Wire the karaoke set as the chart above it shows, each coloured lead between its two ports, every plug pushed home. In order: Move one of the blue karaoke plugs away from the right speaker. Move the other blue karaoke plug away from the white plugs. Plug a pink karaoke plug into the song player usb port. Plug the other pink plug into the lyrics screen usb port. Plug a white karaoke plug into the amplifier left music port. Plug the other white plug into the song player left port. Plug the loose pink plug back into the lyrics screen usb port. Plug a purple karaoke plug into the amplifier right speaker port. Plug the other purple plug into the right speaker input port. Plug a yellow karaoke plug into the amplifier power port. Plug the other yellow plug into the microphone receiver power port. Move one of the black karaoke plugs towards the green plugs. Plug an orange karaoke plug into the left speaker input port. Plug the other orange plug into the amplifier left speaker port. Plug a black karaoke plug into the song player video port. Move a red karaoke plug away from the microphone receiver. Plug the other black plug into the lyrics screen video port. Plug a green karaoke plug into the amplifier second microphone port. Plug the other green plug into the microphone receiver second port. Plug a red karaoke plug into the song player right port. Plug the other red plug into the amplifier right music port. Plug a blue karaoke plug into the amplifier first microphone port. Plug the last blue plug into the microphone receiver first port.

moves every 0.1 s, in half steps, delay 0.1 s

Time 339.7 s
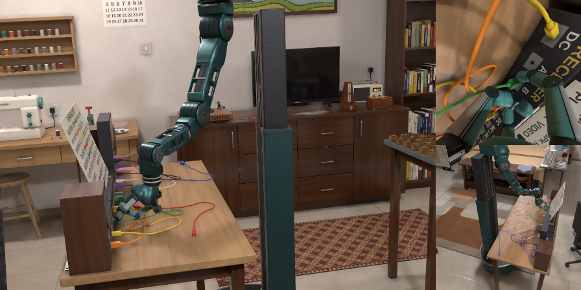C513 R415642628431572489429431489038t500530605i523513651m477513651e476568679

hold
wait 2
R495508494
hold
hold
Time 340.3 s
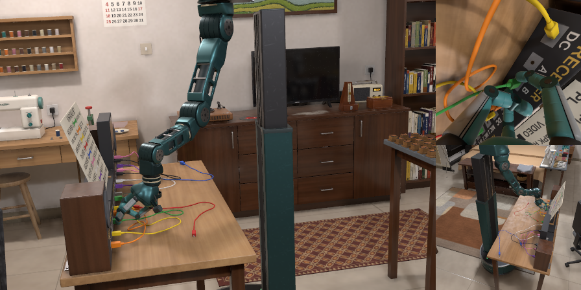C513 R415642628431572489429431489035t500530607i521512652m479512652e476568679

R497508492
hold
hold
R508486497
R516464505500502500500
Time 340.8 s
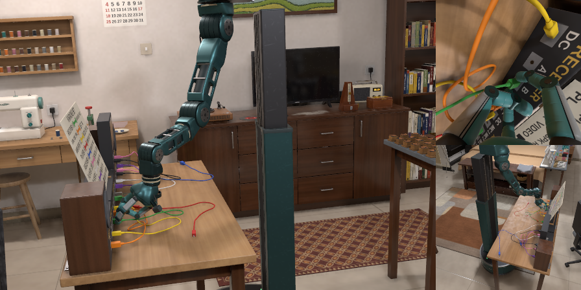C513 R415642628431572489429431489035t500530607i521512652m479512652e476568679

R520462537501512502500
R516474570501524504500
R511488596499532506500
R506500610500536507500
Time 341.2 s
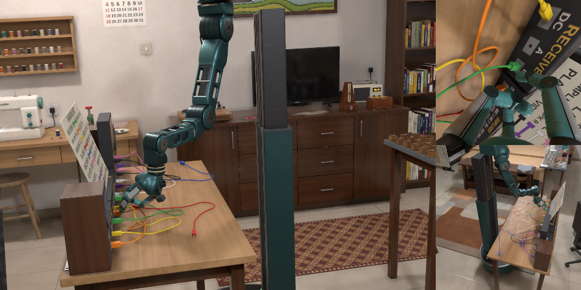C513 R419634636430571495429430495035t500530607i521512652m480512652e482573687

R504512614502540506500
R503520609502540506500
R503530599503536508500
R504540586503530508500
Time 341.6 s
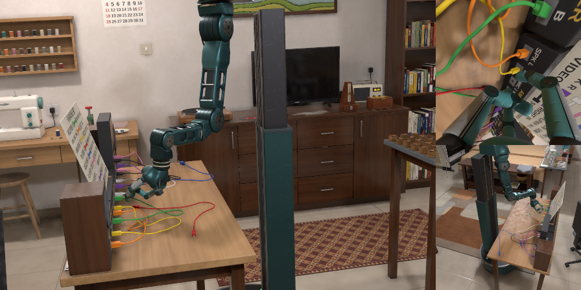C513 R420634658428569511432428512035t500530607i521512652m480512652e489578701

R504538566502524503500
R502530543501516502500
R501520519501508502500
hold
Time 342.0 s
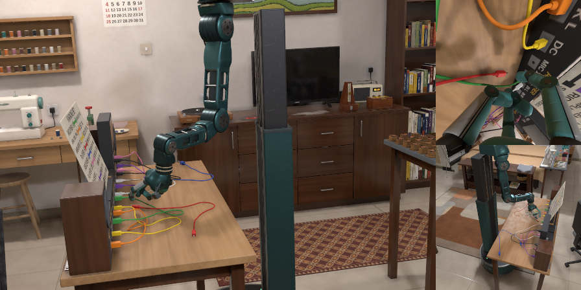C513 R421640676430566527439425524035t500530607i521512652m480512652e493579708

R500506497
hold
R500508497
R499522498
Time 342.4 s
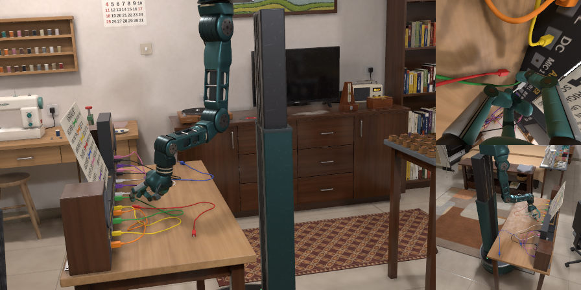C513 R421641677430566528439424525035t500530607i521512652m480512652e494579708

R497536500500498500500
R497540500
R499534498
R500522497
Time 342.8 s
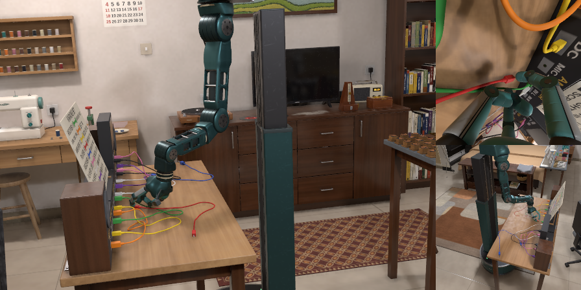C513 R420647678430565528439424524035t500530607i521512652m479512652e493579707

hold
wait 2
Ri491495501m509495500
Ri483490493m518490492
Ri481489490m519489490
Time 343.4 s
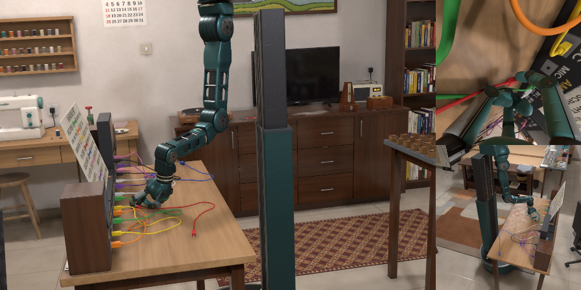C513 R420648678430565528439424524033t500530607i520511652m480512653e493579707

Ri482489488m519489489
R502508496i482490487m518490488
hold
hold
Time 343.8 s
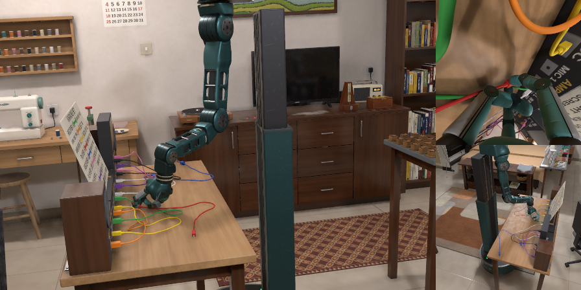C513 R420648678430565528439424524021t500530607i510506649m487508651e493579707

Rt500500499
Rt500500498m518489488
hold
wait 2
R502482496
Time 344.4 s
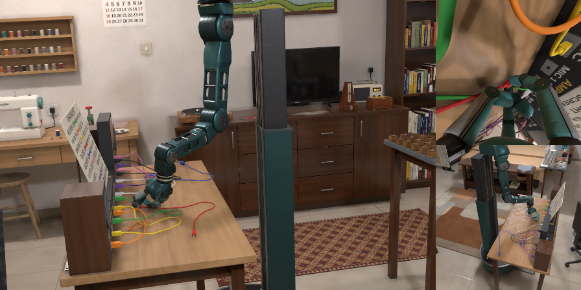C513 R420648678429565528439424524021t500530605i509505649m487508650e493579707

R503456500500498497500
R500442520498492494500
R500446544497484490500
R502456560496480488500
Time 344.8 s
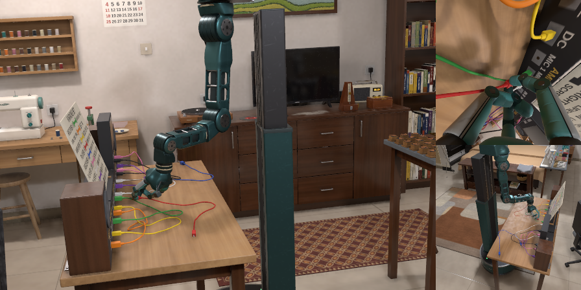C513 R421640680430567525437426523020t500530605i510506649m487508650e495579710

R502466568496480488500
R500472572498480491500
R502476573500482497500
R502482573503484500500
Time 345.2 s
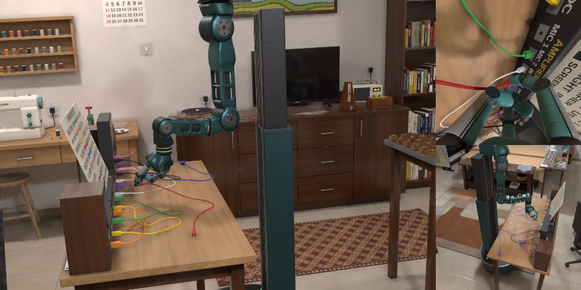C513 R421631696434574511427433514020t500530605i510506649m487508650e503580717

R502484573503484500500
R502484573501486502500
R500486572502486503500
R501488569502486503500
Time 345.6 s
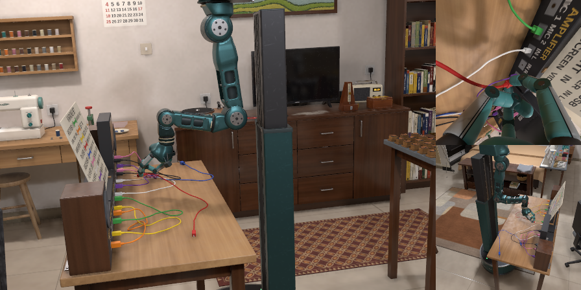C513 R421627712432573503427432505020t500530605i510506649m487508650e512579717

R502488570502488506500
R503488572502488506500
R507488574503490508500
R510488575502490509500
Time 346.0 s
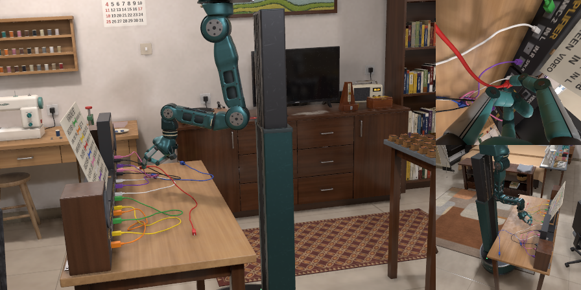C513 R422624728429571496429429498020t500530605i510506649m487508650e515578712

R512490578501490512500
R512490581501492512500
R515490581501492512500
R514492569500492510500
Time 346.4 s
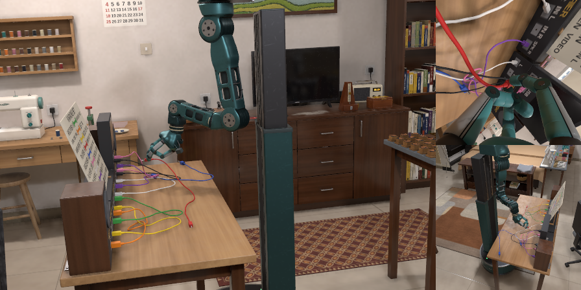C513 R425621746424565491436424493020t500530605i510506649m487508650e512578706

R511494552502494509500
R505498526501498504500
hold
hold
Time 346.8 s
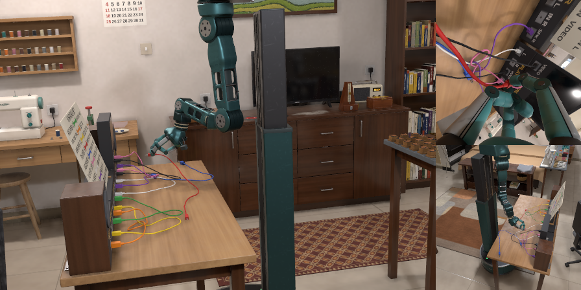C513 R427619756421560488440420491020t500530605i510506649m487508650e507579706

hold
hold
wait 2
R496504495
hold
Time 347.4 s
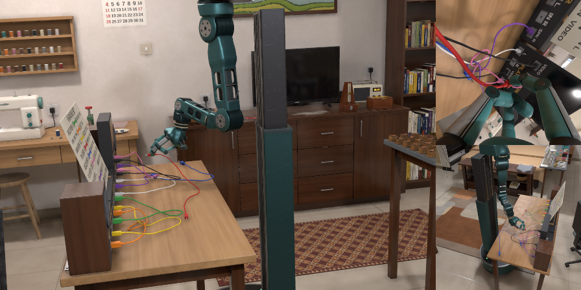C513 R426619755421560488440420491020t500530605i510506649m487508650e507579707

R498502494
hold
hold
R480518493
R459532488
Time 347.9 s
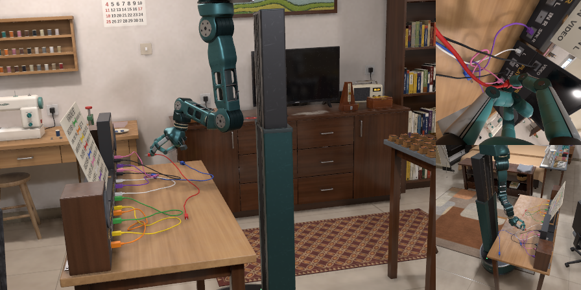C513 R426619755421561488440420491020t500530605i510506649m487508650e507579707

R448542486
R445544489
R446542490
R450538492
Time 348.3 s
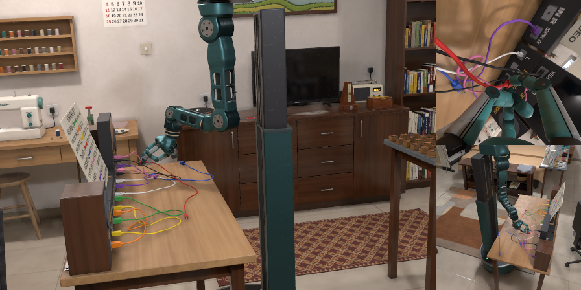C513 R415628754421560488440420491020t500530605i510506649m487508650e503579711

R455538496
R458536496
R458534496
R459534495
